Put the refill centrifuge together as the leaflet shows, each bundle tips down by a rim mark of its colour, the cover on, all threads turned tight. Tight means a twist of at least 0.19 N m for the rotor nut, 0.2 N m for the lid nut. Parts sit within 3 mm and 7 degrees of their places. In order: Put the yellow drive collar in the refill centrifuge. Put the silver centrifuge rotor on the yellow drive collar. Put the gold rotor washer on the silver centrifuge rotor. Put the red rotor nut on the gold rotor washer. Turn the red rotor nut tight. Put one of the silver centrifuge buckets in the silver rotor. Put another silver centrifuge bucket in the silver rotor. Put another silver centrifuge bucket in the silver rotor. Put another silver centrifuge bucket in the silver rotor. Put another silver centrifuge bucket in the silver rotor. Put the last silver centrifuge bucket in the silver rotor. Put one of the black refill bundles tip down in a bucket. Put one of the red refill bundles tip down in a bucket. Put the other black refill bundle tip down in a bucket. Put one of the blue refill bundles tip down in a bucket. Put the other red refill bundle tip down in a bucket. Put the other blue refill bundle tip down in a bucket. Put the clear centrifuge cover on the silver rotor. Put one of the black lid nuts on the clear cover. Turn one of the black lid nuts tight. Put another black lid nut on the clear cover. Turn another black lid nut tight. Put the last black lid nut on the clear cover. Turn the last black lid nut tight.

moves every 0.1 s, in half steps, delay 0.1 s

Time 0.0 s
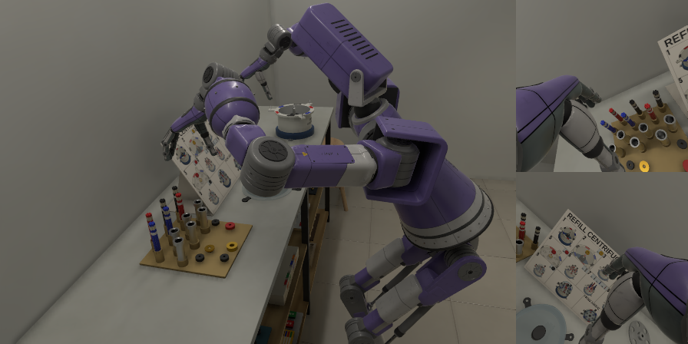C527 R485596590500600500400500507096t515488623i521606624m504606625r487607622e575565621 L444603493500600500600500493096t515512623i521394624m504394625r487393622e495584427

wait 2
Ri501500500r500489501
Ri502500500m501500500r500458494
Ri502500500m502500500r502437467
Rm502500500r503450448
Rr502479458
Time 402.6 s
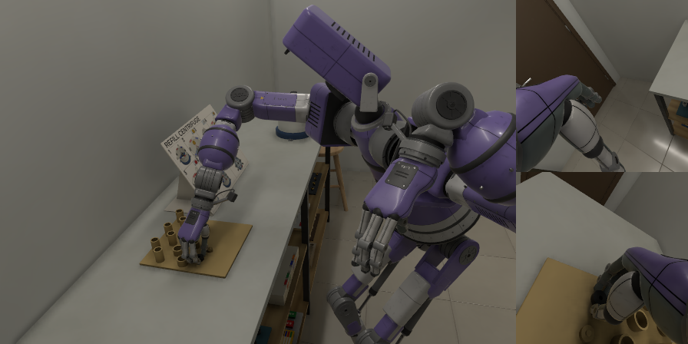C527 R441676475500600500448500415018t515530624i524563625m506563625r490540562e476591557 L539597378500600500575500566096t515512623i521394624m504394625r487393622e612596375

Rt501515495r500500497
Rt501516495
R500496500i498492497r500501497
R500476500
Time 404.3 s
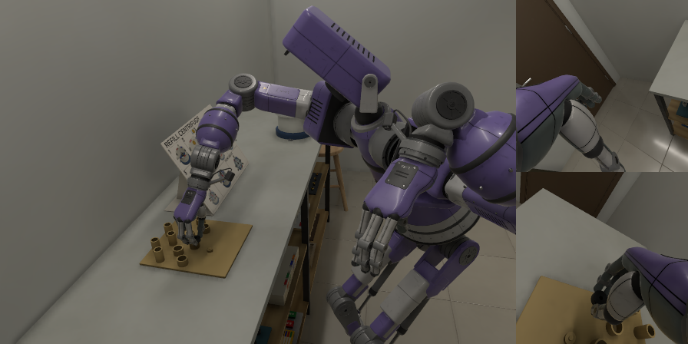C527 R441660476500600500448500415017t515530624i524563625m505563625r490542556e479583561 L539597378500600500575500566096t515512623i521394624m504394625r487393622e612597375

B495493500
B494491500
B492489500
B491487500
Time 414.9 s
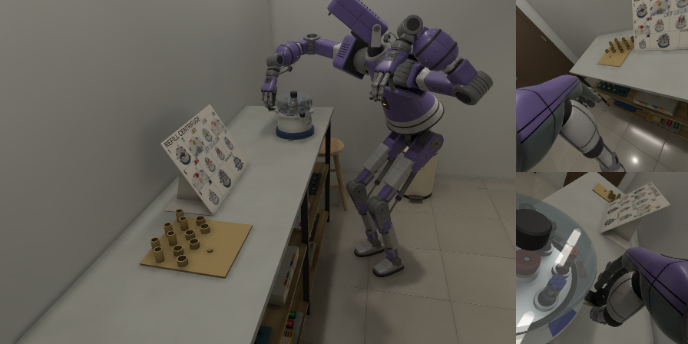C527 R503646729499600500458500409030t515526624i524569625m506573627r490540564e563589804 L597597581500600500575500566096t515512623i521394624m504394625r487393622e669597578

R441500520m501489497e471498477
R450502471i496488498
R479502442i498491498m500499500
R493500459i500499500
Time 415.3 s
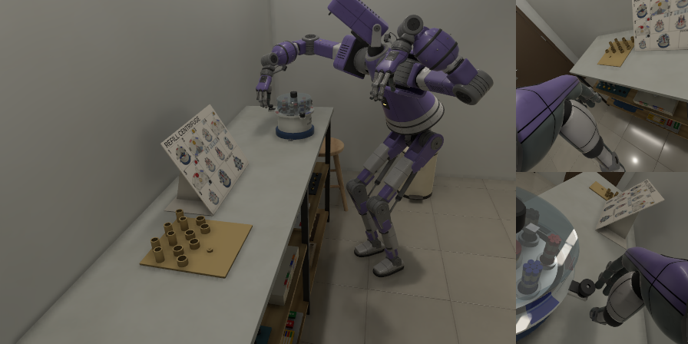C527 R495646730500600500458500409027t515526624i524569625m506567625r490540565e559589800 L597597582500600500575500566096t515512623i521394624m504394625r487393622e669597578

hold
R500500500m500501500
hold
R513500494
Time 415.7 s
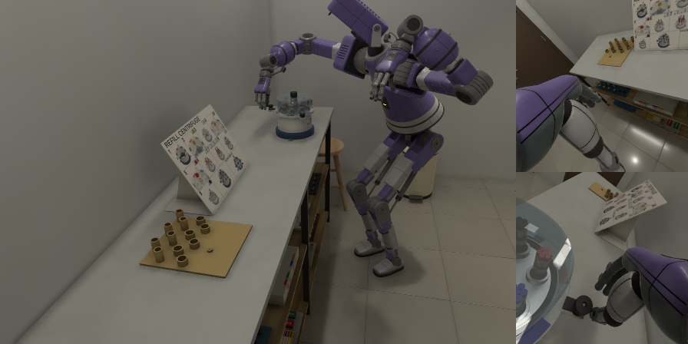C527 R494646725500600500458500409027t515526624i523568625m506568625r490540565e556587797 L597597581500600500575500566096t515512623i521394624m504394625r487393622e669597578

R540500483
R556500493
R559500532t511500501
R528498557t515505501
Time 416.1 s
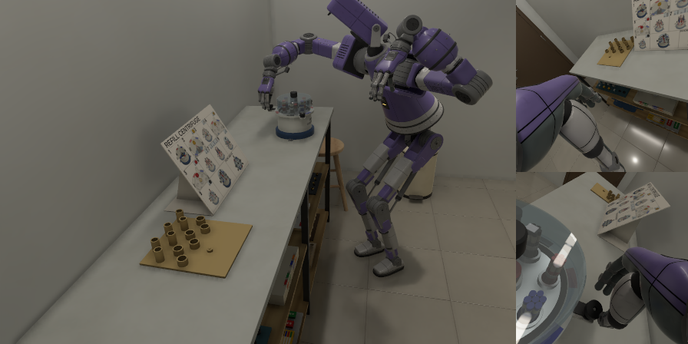C527 R499646724499600500458500409031t501522623i523568625m506568625r490540565e558587800 L596597581500600500575500566096t515512623i521394624m504394625r487393622e669597578

R463498556t507503500
R435504525t501501500m499490498
R449506472t499500500m500491498
R491502438i499492499m500498500
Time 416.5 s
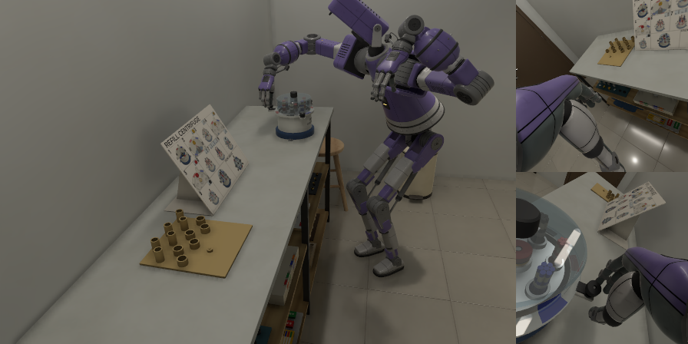C527 R497646732500600500458500409031t516526624i525574626m506569625r490540565e561589802 L597597581500600500575500566096t515512623i521394624m504394625r487393622e670597578

R536498442i500499500m500501500
R554498481
R554498531t511505500
R523498556t514510500
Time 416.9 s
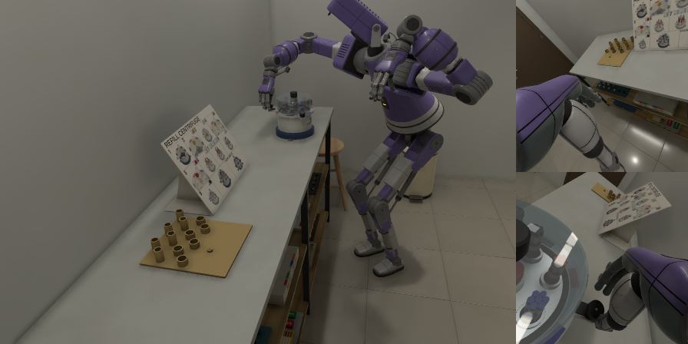C527 R500647724500600500458500409035t504518624i524568626m506568625r490540565e559586800 L596597581500600500575500566096t515512623i521394624m504394625r487393622e669597578

R463500559t504504500
R435504528t500501500m500492498
R449506475t498499500m500491498e454490460
R492502437i498493499m500498500
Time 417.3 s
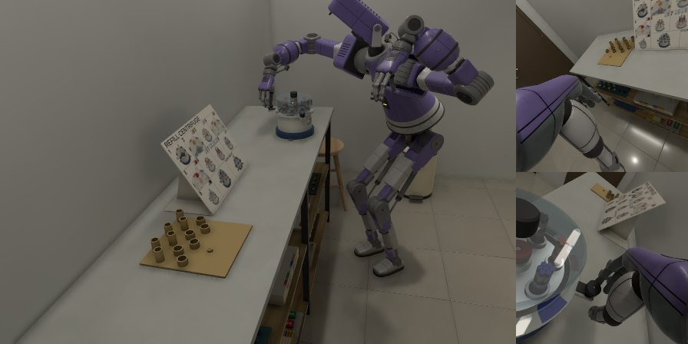C527 R497646732500600500458500409030t517526624i525574626m506570625r490540565e561588802 L597597581500600500575500566096t515512623i521394624m504394625r487393622e670597578

R534498441i500499499
R553498483
R555498533t511505500i500501500m500501500
R524498558t514510500
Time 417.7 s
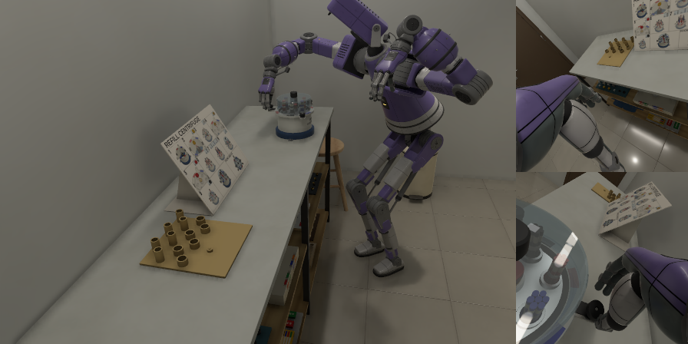C527 R500647724500600500458500409035t504517624i524568625m506568625r490540565e559587800 L596597581500600500575500566096t515512623i521394624m504394625r487393622e669596578

R463500559t504504500
R433504526t500501500m499491498
R447506473t498499500i498490499m499491498
R492502437m500498500
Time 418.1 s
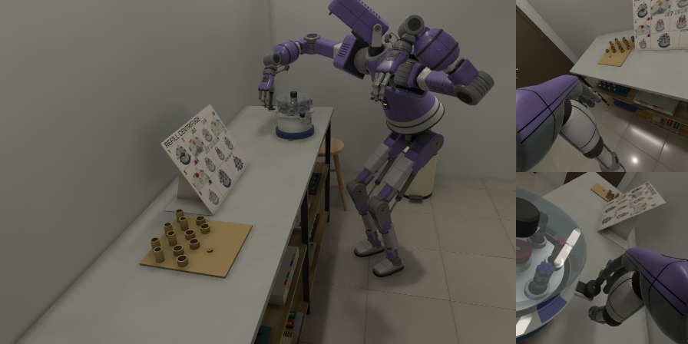C527 R497646732500600500458500409030t517526624i524573626m506570625r490540565e561588802 L597597581500600500575500566096t515512623i521394624m504394625r487393622e670597578

R536498442i500499500
R556498483m500501500
R557500531t510505500
R521498558t514510500
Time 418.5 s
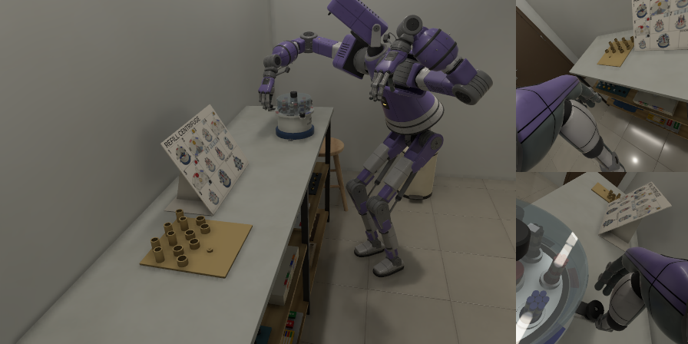C527 R500647724500600500458500409035t504517624i524568625m506568625r490540565e559586800 L596597581500600500575500566096t515512623i521394624m504394625r487393622e669596578

R462500557t504504500
R435504528t500501500m499492498
R450506474t498499500i497490498m500492498
R492502437i499493499m500498500
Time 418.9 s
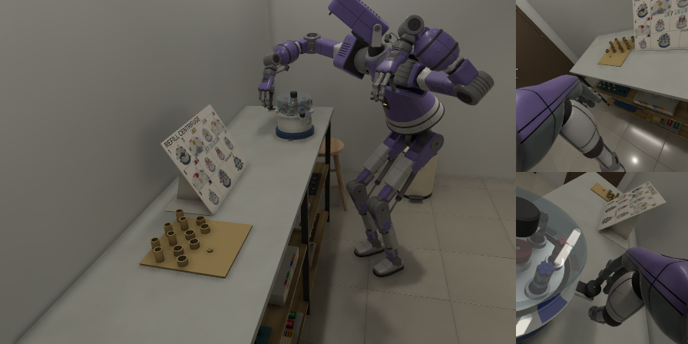C527 R497646732500600500458500409030t517526624i525574626m506569625r490540565e561588802 L597597581500600500575500566096t515512623i521394624m504394625r487393622e670597578

R534498441i500499500
R554498481m500501500e522504521
R555500533t511505500m500501500e544528544
R524498558t514510500
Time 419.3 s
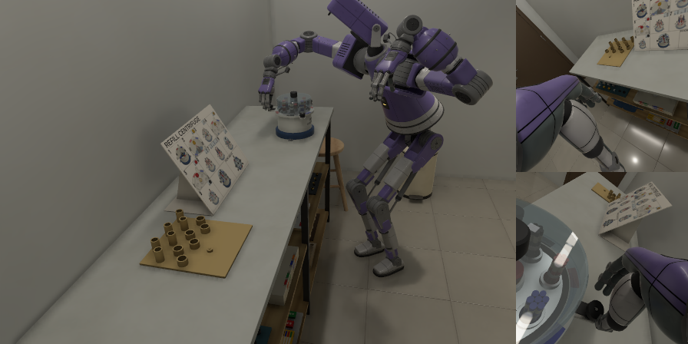C527 R500647724500600500458500409035t504517624i524568625m506568625r490540565e559585799 L596597581500600500575500566096t515512623i521394624m504394625r487393622e669597578

R462500557t504504500
R433504526t500501500m499491498
R446504475i497491499m499491498
R491502438i498493499m500498500
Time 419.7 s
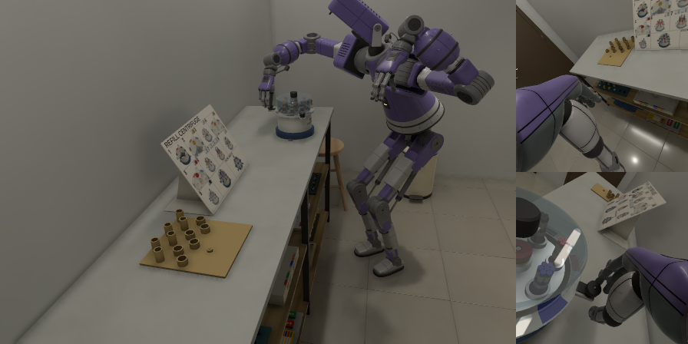C527 R497646732500600500458500409030t516526624i525574626m506570625r490540565e561588802 L597597581500600500575500566096t515512623i521394624m504394625r487393622e670596578

R536500442t499499500i500499499
R556498483m500501500
R555500533t510505501i500501500m500501500
R524500558t514509501
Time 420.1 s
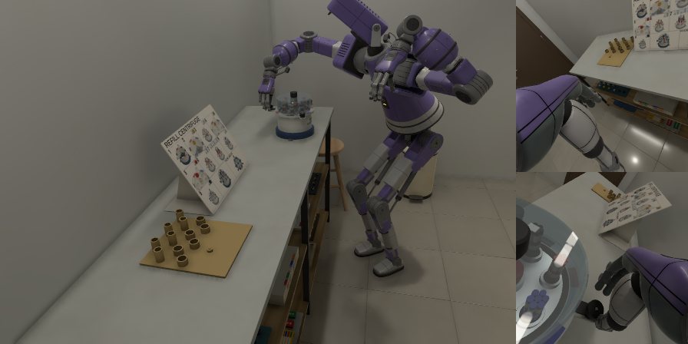C527 R500647724500600500458500409035t504518624i524568625m506568625r490540565e559585799 L596597581500600500575500566096t515512623i521394624m504394625r487393622e670596578

R463500556t505504500
R433504526t500501500m500491498
R450504474t498499500i498490499m500492498
R480500444m500498500
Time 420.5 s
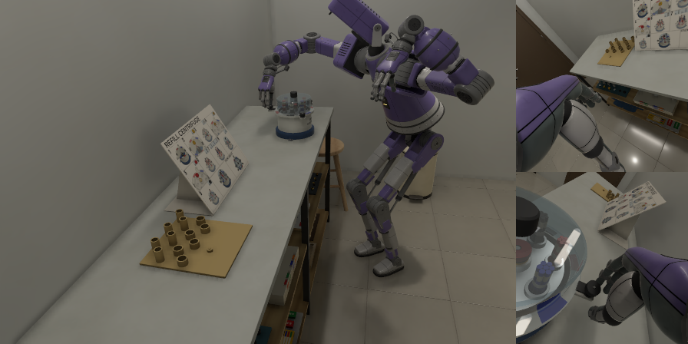C527 R497647732500600500458500409030t517526625i524573626m506570626r490540565e561587801 L597597581500600500575500566096t515512623i521394624m504394625r487393622e670596578

R496500460
Rm500501500
Ri500501500
hold
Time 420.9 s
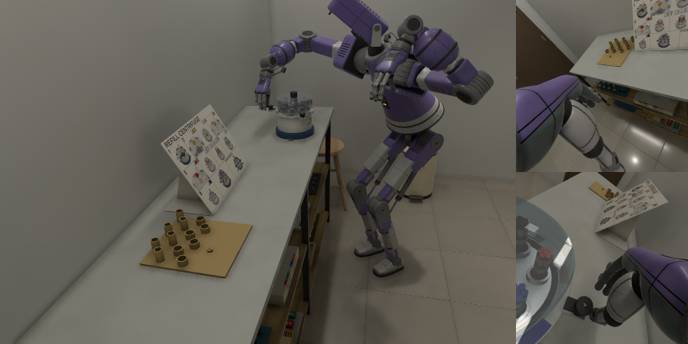C527 R494647725500600500458500409028t514524625i524568625m506568625r490540565e555584796 L597597581500600500575500566096t515512623i521394624m504394625r487393622e670596578

R513498494
R539498481
R555500494t503501500
R558500533t512502500
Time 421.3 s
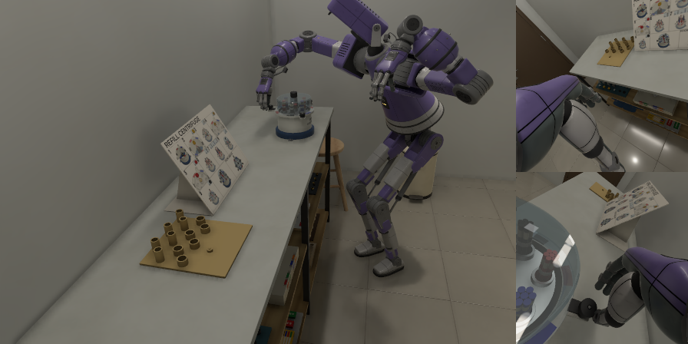C527 R497647724499600500458500409030t505524624i524569625m506568625r490540565e557584797 L596597581500600500575500566096t515512623i521394624m504394625r487393622e670596578

R528498557t515506500
R463500556t506504499
R433504526t500501500m499491498
R450506474i497490499m499491498
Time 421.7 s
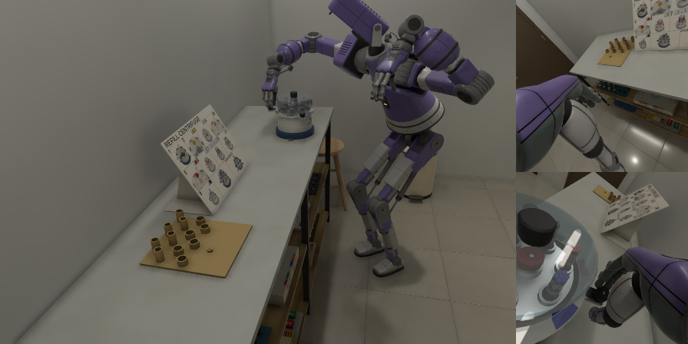C527 R501646731500600499459499409035t516526624i526578626m507575627r490540565e563587803 L597597581500600500575500566096t515512623i521394624m504394625r487393622e670596578

R492502437t498499501i499493499m500498500
R534498441i500498500
R554498481m500501500e523504522
R557500531t510505500i500501500m500501500e545530546
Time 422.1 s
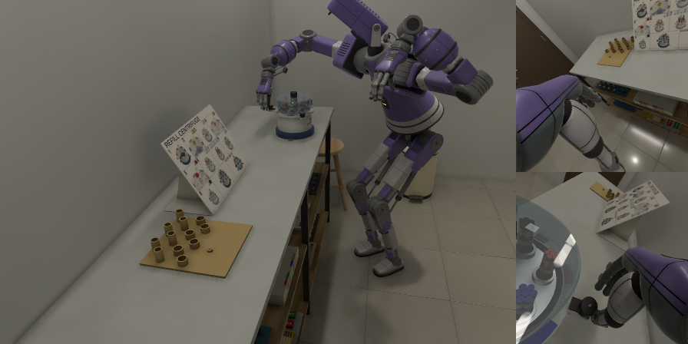C527 R497647724500600501458500409032t506521624i524567625m506567625r490540565e557583797 L596597581500600500575500566096t515512623i521394624m504394625r487393622e670596578

R524498558t514510500e543532543
R463498559t505504499
R435504528t500501500m499491498
R449506475i498490499m499492498
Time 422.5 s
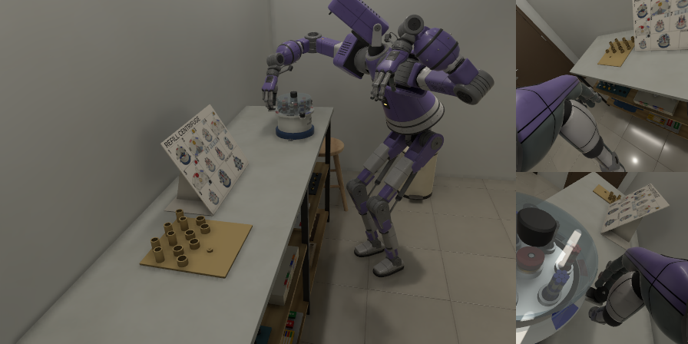C527 R501646731500600499459499409034t517526624i526577626m507575627r490540565e563587803 L597597581500600500575500566096t515512623i521394624m504394625r487393622e670596578

R492502437i499493499m500498500
R536498442i500499500m500501500
R556498483m500501500
R555500533t511505500
